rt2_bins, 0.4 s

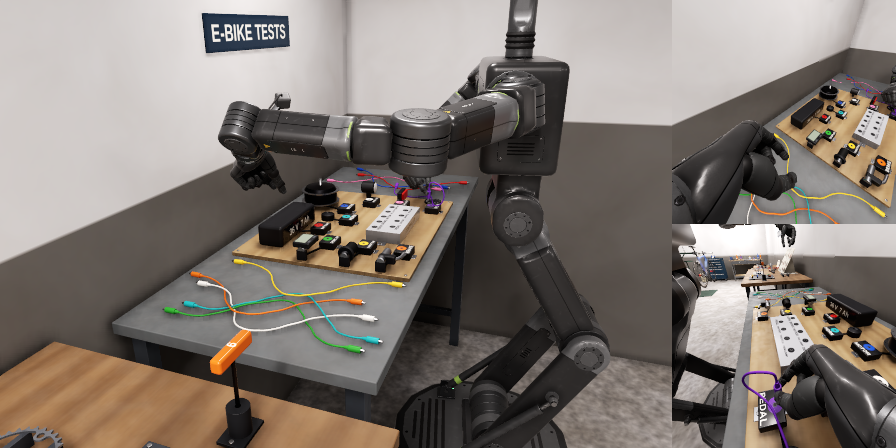R 197 -378 903, -46 41 -79, 62 78 5, 0, tips 14 38 123, 17 58 126, 7 45 63, -10 43 56, -22 41 51. L 495 320 1115, -37 -44 -82, -77 64 0, 10, tips 15 -29 125, 15 -64 126, 6 -44 74, -10 -40 66, -21 -39 60. Base. Camera 155 1321 1421, 19 -92 -35, -98 -20 -2

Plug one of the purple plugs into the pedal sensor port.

0 125 127 118 137 134 127 255 128 128 128 128 128 128 128 128 128 128 128 128 128 128 128 128 128 128 128 128 128 228 128 128 128 128 128 128 128 128 128 128 128 128 128 128 128 128 128 128
